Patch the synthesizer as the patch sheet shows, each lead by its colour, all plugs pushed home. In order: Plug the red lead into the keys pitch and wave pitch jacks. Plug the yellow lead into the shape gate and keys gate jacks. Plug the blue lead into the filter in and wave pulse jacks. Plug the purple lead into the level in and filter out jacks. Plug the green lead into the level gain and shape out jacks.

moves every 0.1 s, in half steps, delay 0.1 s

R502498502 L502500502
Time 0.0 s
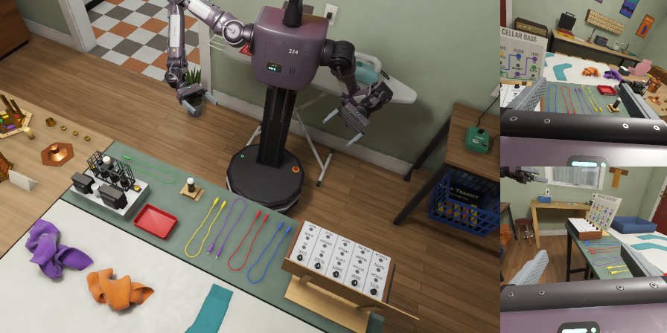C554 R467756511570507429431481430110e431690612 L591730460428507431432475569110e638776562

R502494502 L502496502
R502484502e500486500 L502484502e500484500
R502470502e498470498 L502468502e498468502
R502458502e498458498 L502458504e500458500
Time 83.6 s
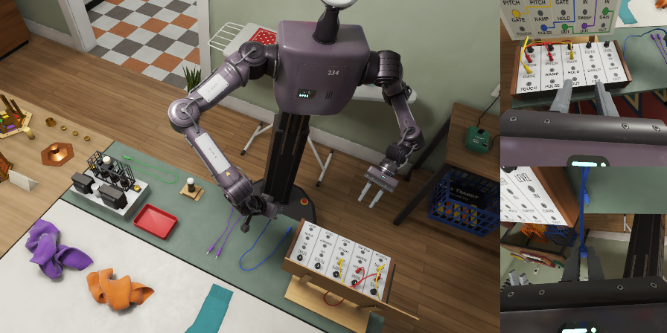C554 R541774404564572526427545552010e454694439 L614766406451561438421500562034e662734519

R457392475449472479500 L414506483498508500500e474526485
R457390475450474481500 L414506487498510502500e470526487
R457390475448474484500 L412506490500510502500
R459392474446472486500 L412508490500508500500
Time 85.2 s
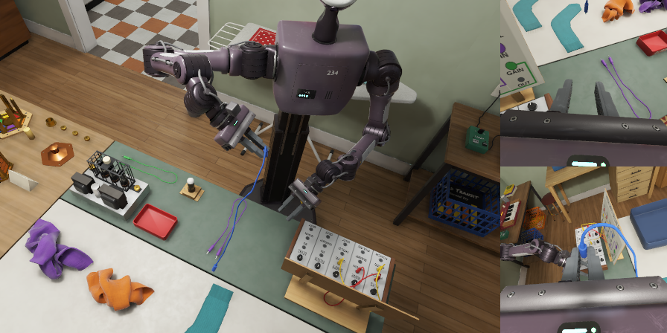C554 R519672390578554468455513412010e436672471 L541769393435558451440500580034e640752478

R497448492474492503500 L458506488e493498475
R497470494484494502500 L471504491500502500500
R498486496 L485502496500502500500
R498498498498500500500
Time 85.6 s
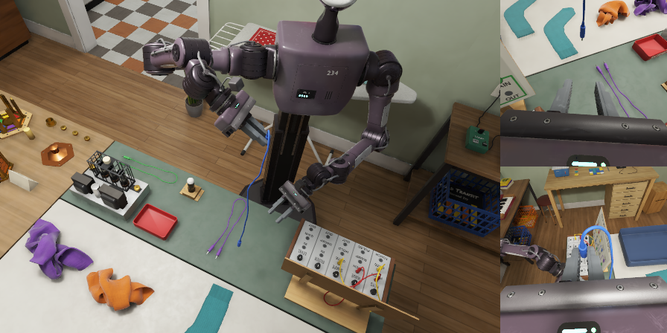C554 R519664390578551464458500409010e437671470 L535769392433557452442500582034e637751473

hold
R498504496
L498504496
hold
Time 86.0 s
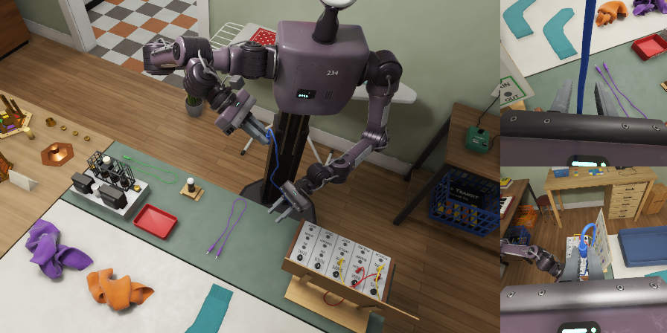C554 R519664390578551464458500409010e437671470 L535769392433557453442500582034e638751473

R495502494
R495502494
hold
hold
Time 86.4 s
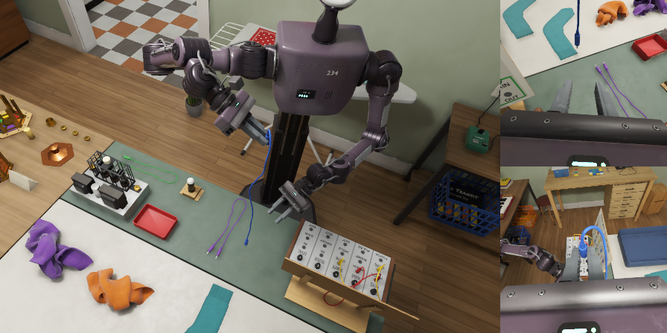C554 R519664389578551464458500409010e437671470 L535769392433557453442500582034e638751473

hold
hold
hold
hold
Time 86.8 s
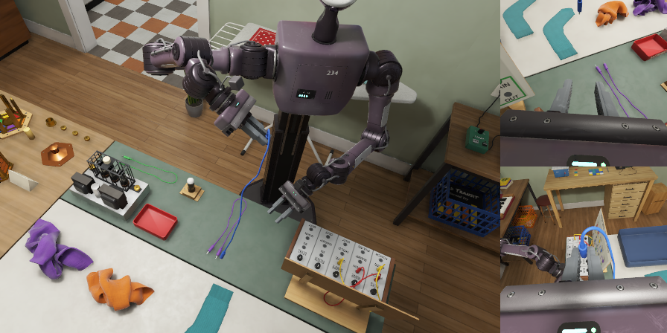C554 R519664390578551464458500409010e437671470 L535769392433557453442500582034e638751473

hold
hold
hold
hold
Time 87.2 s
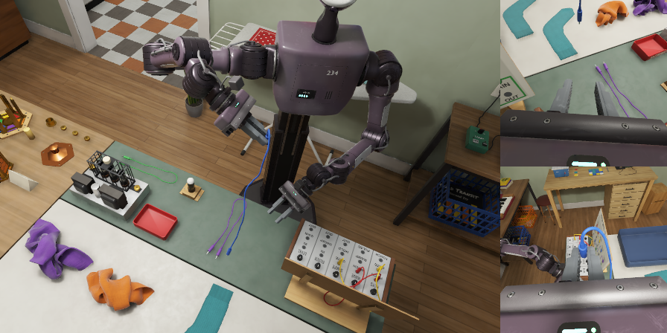C554 R519664390578551464458500409010e437671470 L535769392433557453442500582034e638751473

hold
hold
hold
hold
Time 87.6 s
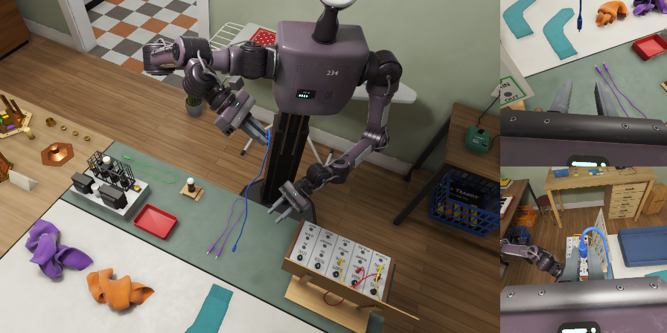C554 R519664390578551464458500409010e437671470 L535769392433557453442500582034e638751473

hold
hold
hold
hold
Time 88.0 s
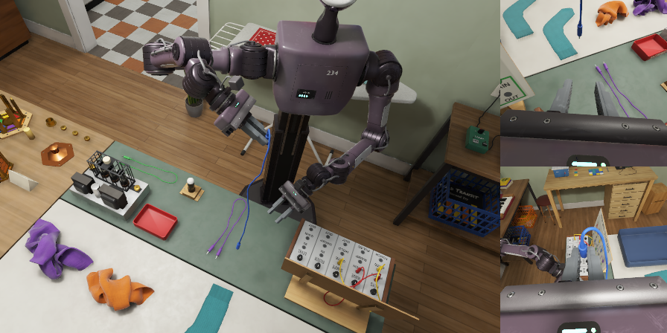C554 R519664390578551464458500409010e437671470 L535769392433557453442500582034e638751473

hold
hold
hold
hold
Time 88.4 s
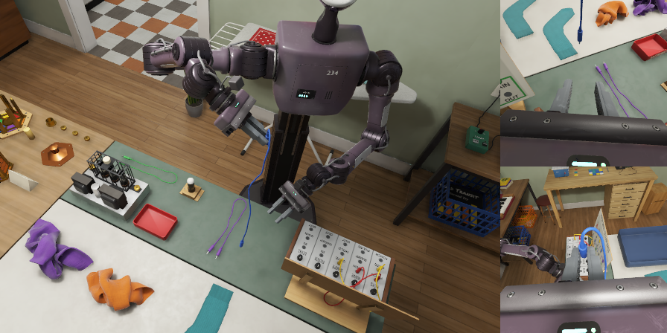C554 R519664390578551464458500409010e437671470 L535769392433557453442500582034e638751473

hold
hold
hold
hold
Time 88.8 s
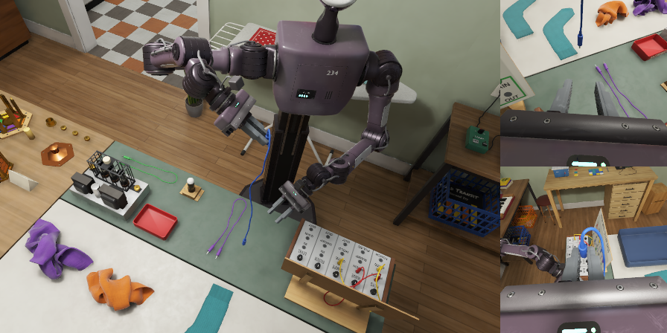C554 R519664390578551464458500409010e437671470 L535769392433557453442500582034e638751473

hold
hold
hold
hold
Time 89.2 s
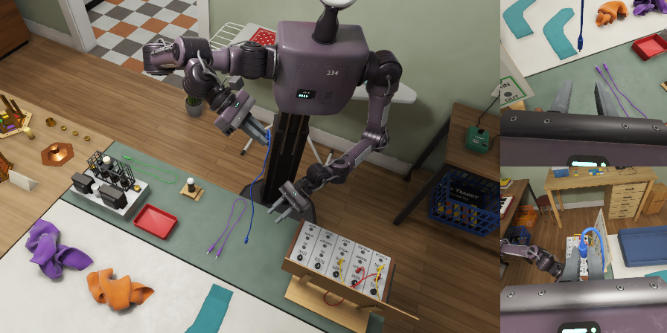C554 R519664390578551464458500409010e437671470 L535769392433557453442500582034e638751473

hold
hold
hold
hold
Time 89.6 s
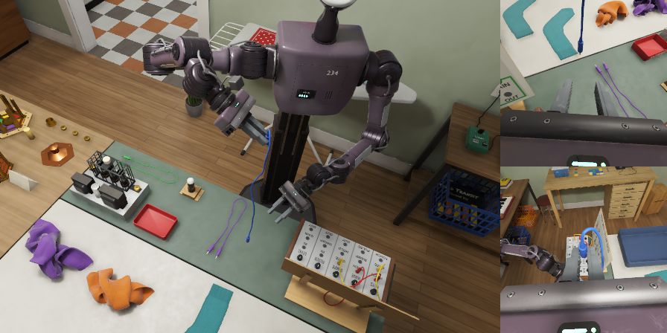C554 R519664390578551464458500409010e437671470 L535769392433557453442500582034e638751473

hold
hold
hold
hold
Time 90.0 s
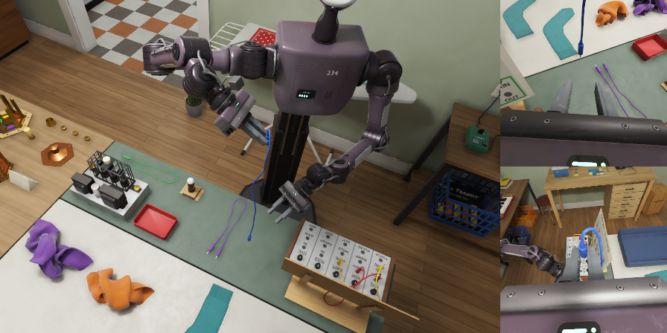C554 R519664390578551464458500409010e437671470 L535769392433557453442500582034e638751473

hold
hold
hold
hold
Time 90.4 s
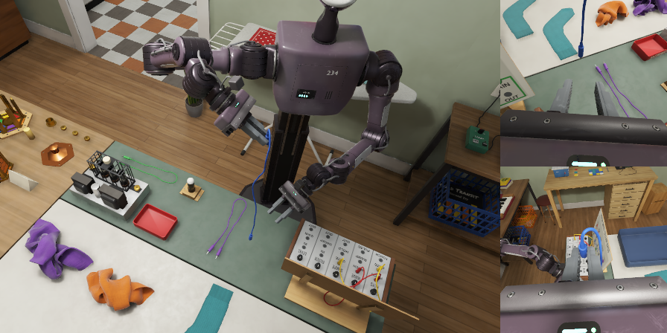C554 R519664390578551464458500409010e437671470 L535769392433557453442500582034e638751473

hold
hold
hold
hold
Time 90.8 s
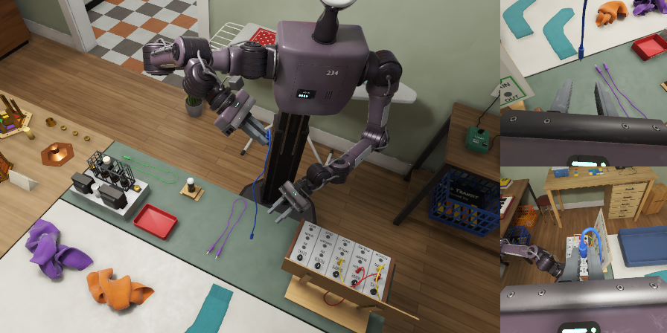C554 R519664390578551464458500409010e437671470 L535769392433557453442500582034e638751473

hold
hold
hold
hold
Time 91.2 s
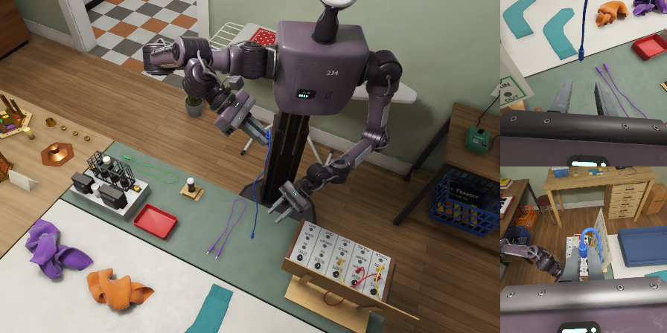C554 R519664390578551464458500409010e437671470 L535769392433557453442500582034e638751473

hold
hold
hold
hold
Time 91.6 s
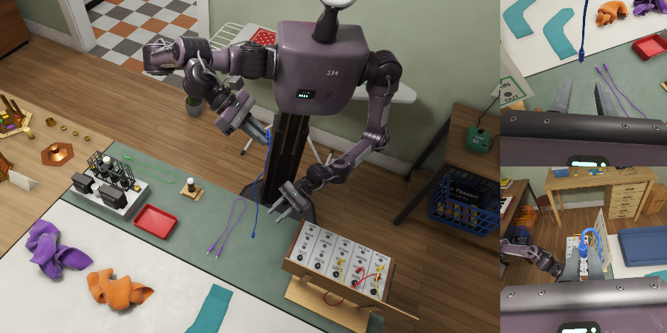C554 R519664390578551464458500409010e437671470 L535769392433557453442500582034e638751473

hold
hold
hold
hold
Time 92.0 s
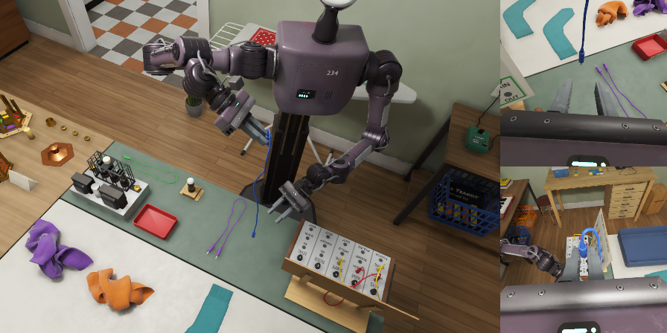C554 R519664390578551464458500409010e437671470 L535769392433557453442500582034e638751473

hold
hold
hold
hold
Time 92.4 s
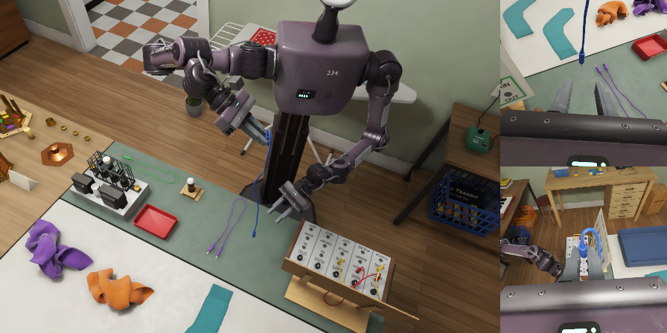C554 R519664390578551464458500409010e437671470 L535769392433557453442500582034e638751473

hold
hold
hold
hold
L487508489504500496500e500496484
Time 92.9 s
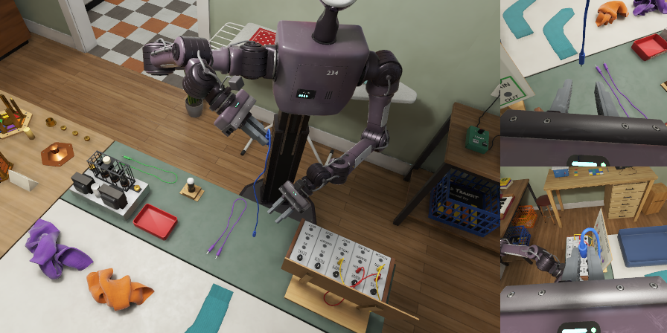C554 R519664390578551464458500409010e437671470 L535769392433557453442500582034e638751473

L475516479507500491500e492490461
R495502494 L464526466510500485500e466490449
L453532459512500483500e442492448
L451526459510500485500e441492456
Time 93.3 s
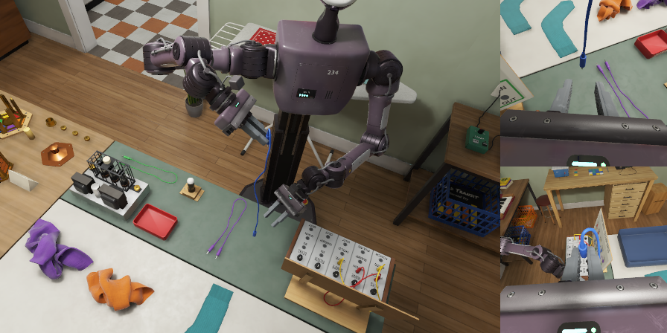C554 R519664389578551464458500409010e437671470 L529773387438565456442500582034e629749461

L458520466507500489500e452490467
L465514474e467490477
L469510477e476492485
L476506483
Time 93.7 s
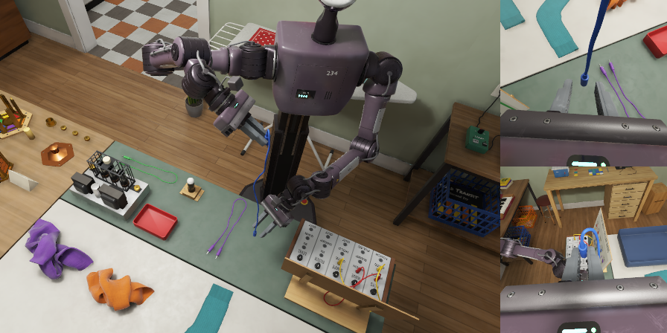C554 R519664389578551464458500409010e437671470 L520776380442571459442500582034e620746454

L483506488
L491506491
L495504494
hold
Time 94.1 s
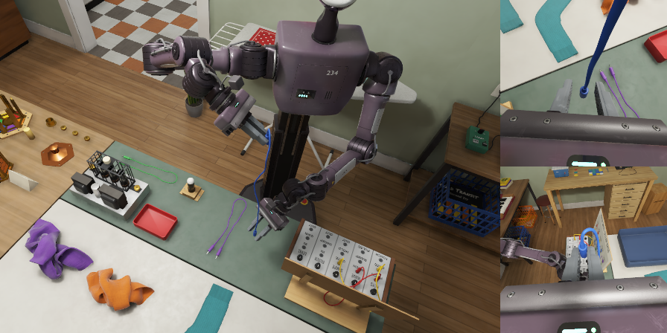C554 R519664389578551464458500409010e437671470 L518777378442571459442500582034e618746453

L498504498500500498466
hold
hold
hold
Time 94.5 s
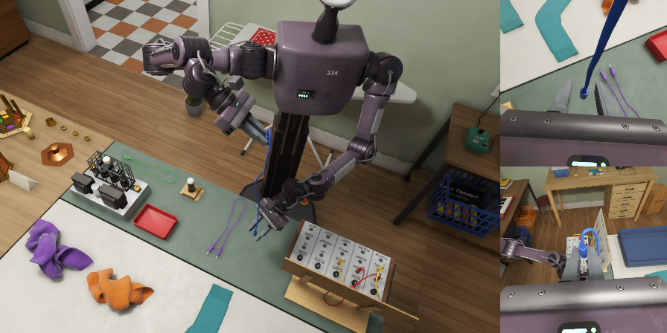C554 R519664390578551464458500409010e437671470 L518777378443571459442501582032e618746452

hold
hold
hold
hold
R506514499502502500500 L510494497
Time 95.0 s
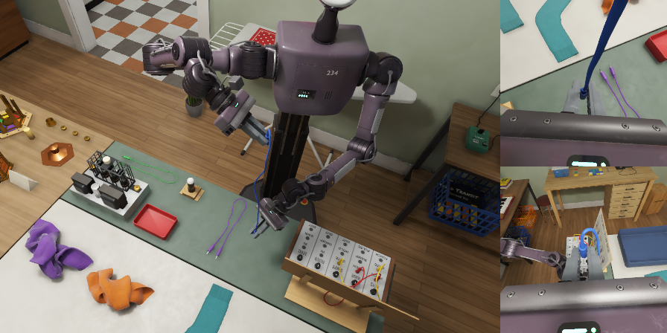C554 R519664389578551464458500409010e437671470 L518777378443571459442501582010e618746452

R516530502502504502500 L524482495502496500500
R533552508502508504500 L546468495502492500500
R550572513504512504500 L566456493500490500500e529514527
R561586509506516503500 L584452493500490500500e530516535
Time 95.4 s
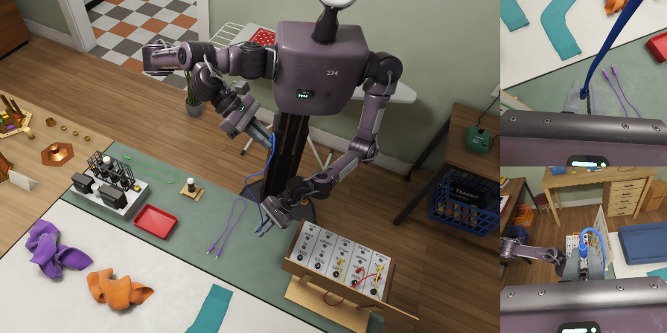C554 R525672391575553461454501411010e436673472 L525771378444571457439500579010e623747455

R566592501507516505500 L596456493502486498500e528514537
R567596487507516505500 L604468491502484498500e528514539
R566596475504518504500 L607482488500484498500e533514543
R565598471504518504500 L610494490500484498500e537512544
